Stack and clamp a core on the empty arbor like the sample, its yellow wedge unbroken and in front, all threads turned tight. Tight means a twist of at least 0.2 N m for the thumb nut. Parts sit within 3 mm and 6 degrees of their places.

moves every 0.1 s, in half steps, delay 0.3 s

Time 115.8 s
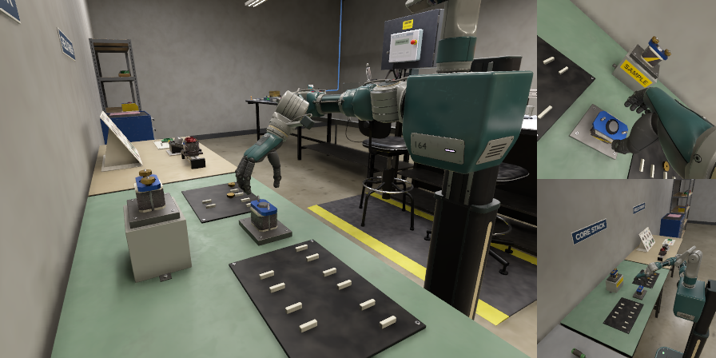C518 R495566442499600500411499454070t515504625i521589626m504589625r487590621l472592608e530522536

Rt500488500i502513500m502511501r501458479l504469499
Rt501486499i503513499m502515500r502455459l508448478
Ri502508498m502512499r503467454l506456454
Rm501507499r502489468l503480454
hold
Ri500501500l500501493
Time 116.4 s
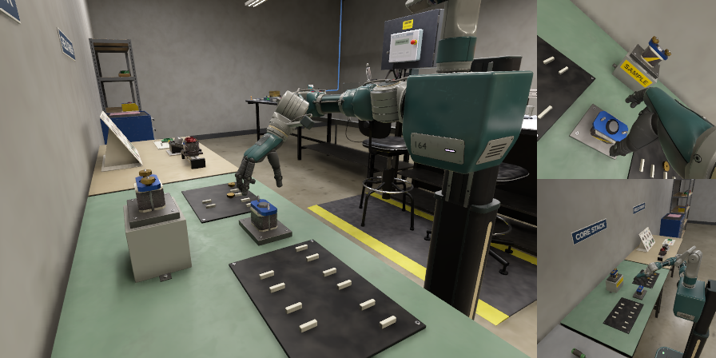C518 R495566442499600500411499454096t515491624i523604625m506602626r489545592l477548599e530522536

Rr500500498l501500498
Rr500501497l500500498
Rl500500499
R498494509501500504500t499509501i500495501m500495500r500500497l500501499
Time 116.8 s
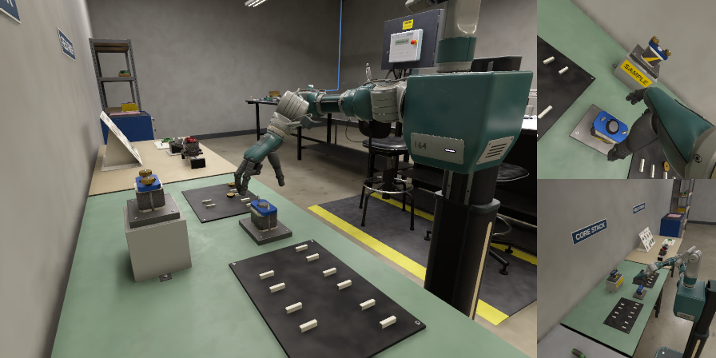C518 R495566442499600500411499454096t516488623i524606624m506606625r490540570l479538562e530522536

R490486532503502510500t499515501i500490501m500489500
R481484564503504518500t499515501i500488501m500488500
R471490595505506526500t500512500i500488500m500488500
R465502618505508532500t500513500i500489500m500488500
